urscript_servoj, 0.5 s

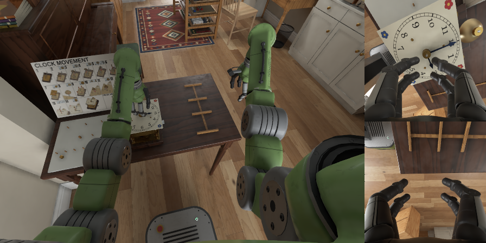R joints 22 22 71 20 59 -146 37, 571 -395 213, 0 0 -100, 100 0 0, 70, tips 19 -43 147, 18 43 147, -18 43 147, -18 -43 147. L joints -15 20 60 33 60 -148 -128, 592 63 178, 0 0 -100, 92 -39 0, 24, tips 19 20 146, 18 -20 147, -18 -20 147, -18 20 147. Torso joints 691. Base. Camera 105 -17 747, 55 -12 -82, -21 -98 0
servoj([0.3834, 0.3809, 1.2345, 0.3426, 1.0280, -2.5553, 0.6413]) # right
rq_move(114) # right
set_thumb([0.019, -0.043, 0.147]) # right
set_index([0.018, 0.043, 0.147]) # right
set_middle([-0.018, 0.043, 0.147]) # right
set_ring([-0.018, -0.043, 0.147]) # right
servoj([-0.2560, 0.3547, 1.0442, 0.5685, 1.0480, -2.5783, -2.2386]) # left
rq_move(207) # left
set_thumb([0.019, 0.020, 0.146]) # left
set_index([0.018, -0.020, 0.147]) # left
set_middle([-0.018, -0.020, 0.147]) # left
set_ring([-0.018, 0.020, 0.147]) # left
set_torso([0.691])
set_base([0.000, 0.000, 0.0000])

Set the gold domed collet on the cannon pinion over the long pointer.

servoj([0.3821, 0.3745, 1.2280, 0.3524, 1.0212, -2.5476, 0.6362]) # right
rq_move(115) # right
servoj([-0.1759, 0.2546, 1.1749, 0.5513, 1.0719, -2.6072, -2.2362]) # left
rq_move(203) # left
set_thumb([0.019, 0.021, 0.146]) # left
set_middle([-0.018, -0.021, 0.147]) # left
set_ring([-0.018, 0.021, 0.147]) # left
set_torso([0.695])
